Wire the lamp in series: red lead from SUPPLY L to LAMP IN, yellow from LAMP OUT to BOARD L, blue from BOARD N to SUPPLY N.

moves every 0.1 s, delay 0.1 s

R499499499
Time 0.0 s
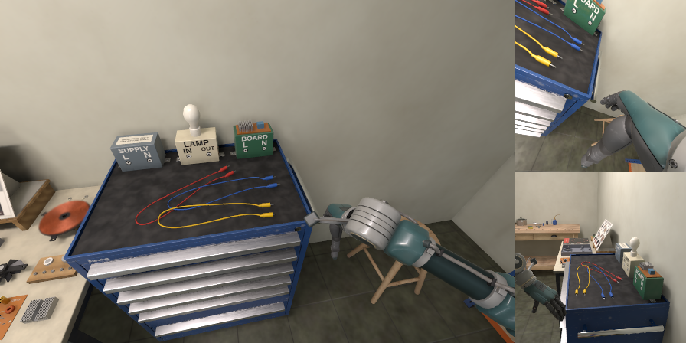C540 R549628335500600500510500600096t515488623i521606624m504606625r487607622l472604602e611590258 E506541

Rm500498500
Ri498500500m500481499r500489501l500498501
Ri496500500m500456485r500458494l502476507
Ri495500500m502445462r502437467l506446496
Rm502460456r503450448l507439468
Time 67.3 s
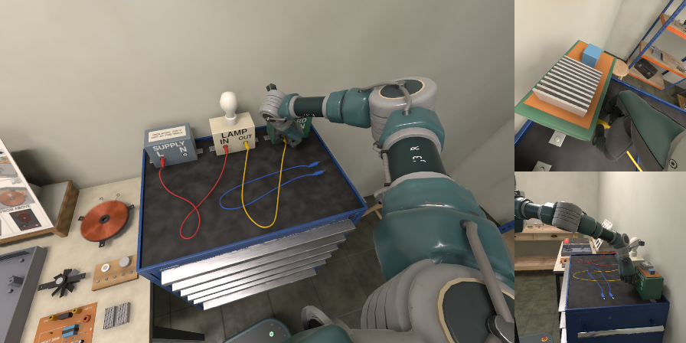C551 R522643400475595519596521520000t517535605i519556608m506544564r490543557l479542552e562559330 E475552

R495497508i506476482
R494498510
R494498510
R495497508
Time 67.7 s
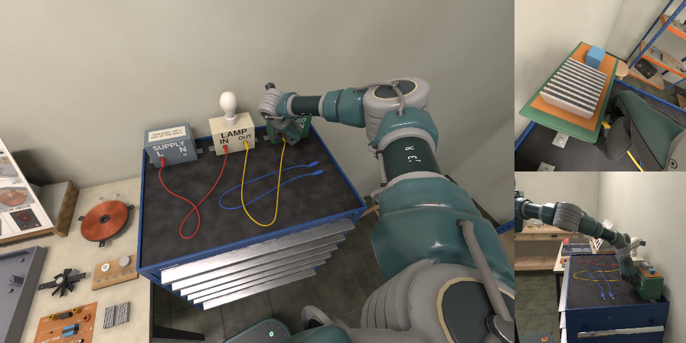C551 R522643403475595519596521520000t516536605i519556608m506545563r489543556l478542551e559560331 E475552

hold
hold
R497497502t504519489i504480487
R498497497t502507497i502492497
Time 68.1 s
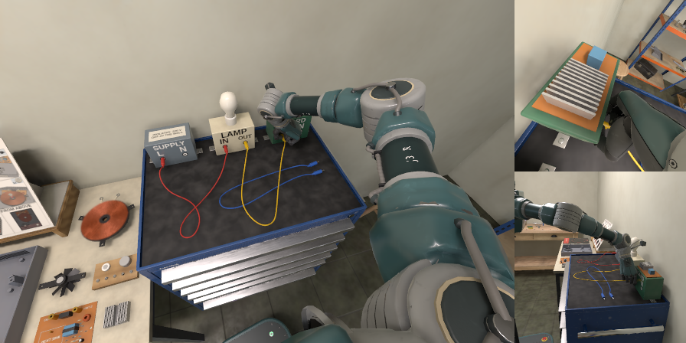C551 R521643404475595519596521520000t515536605i518556608m506545563r489543556l478542551e558560332 E475552

R498497496t500499500i500499500
R497496497t500499500i500501500
R498494496500500500500t500498499i500501499
R500492494t500497500i500501499
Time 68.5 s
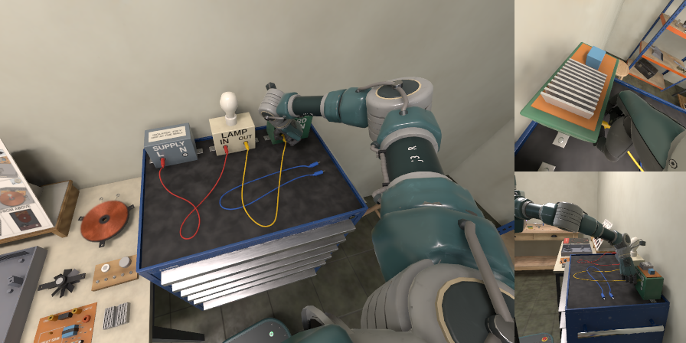C551 R522643402475595520596521520002t515535606i518559609m506545563r489543556l478542551e561559330 E475552

R503486490t500494501i499504498m500499502r500499501l500499501
R507483484500502500500t501494502i499507498m500499505r500500503
R513486471500511498500t502496500m500500506r500499504l501498505
R518493461500522496500i499503500m500500506r501497505l501499504
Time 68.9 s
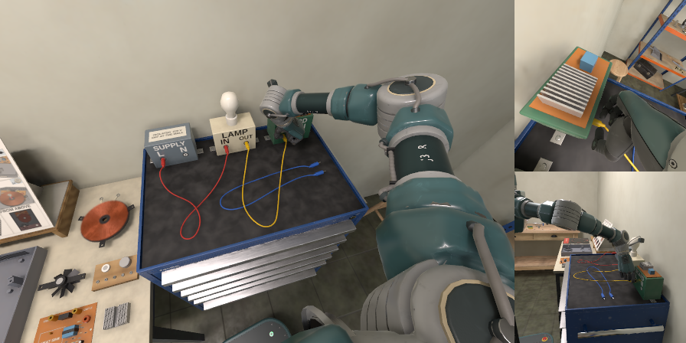C551 R523638398475595520596521519010t516529607i518564608m506544565r490543557l478541551e566557328 E475552

R517499463500530495500m500500505r500498506
R513501473500533494500i500499500m500499505l501499503
R509502482499535494500
R507501488499535494500r500500502l501499503
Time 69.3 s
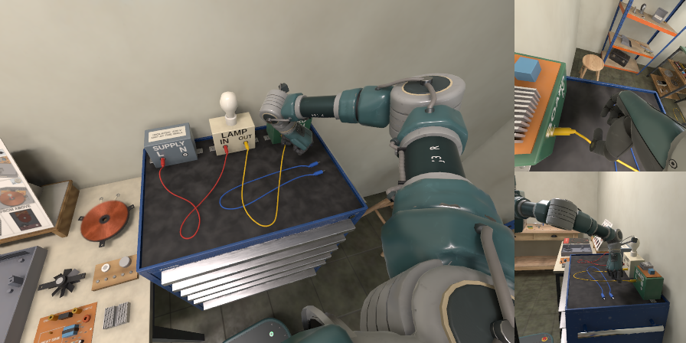C551 R530637386489596527597516484013t517527606i517567608m506544572r490540564l479539556e568556328 E475552

R506500490498535494500l500500502
R507501489497535494500
R509506486497535495500e480511506
R511512484497534496500
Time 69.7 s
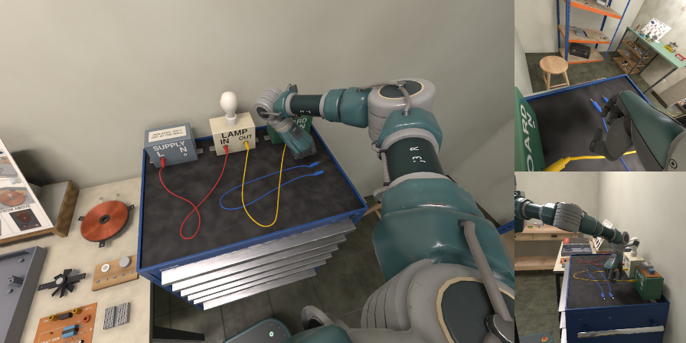C551 R535638381510597524579507439013t517527606i517566608m506544574r490540566l479539559e561560330 E475552

R511517483497527497500
R510518483498519498500
R505512488499510499500
hold
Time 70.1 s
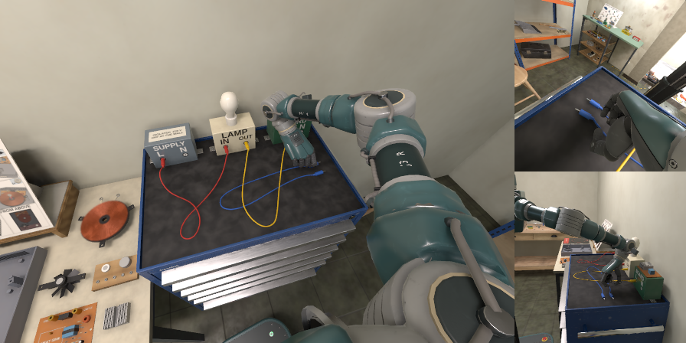C551 R540644375522597513549501413013t517527606i517566608m506544574r490540566l479539559e558565330 E475552

hold
R499499499500500500500
hold
hold
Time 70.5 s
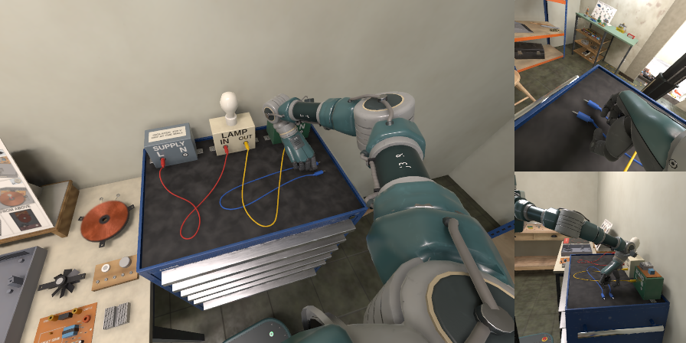C551 R540645374523597512546500411013t517527606i517566608m506544574r490540566l479539559e558566330 E475552

R505500500
R510501503
R515503505
R515505506
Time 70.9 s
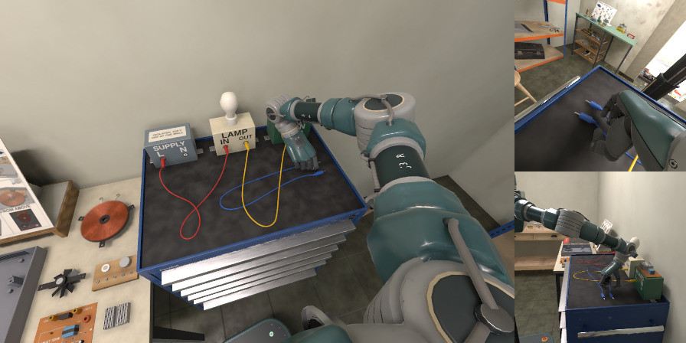C551 R542646375523597512546500411013t517527606i517566608m506544574r490540566l479539559e558566330 E475552

R512509504
R507512502
R503511500
R501507499
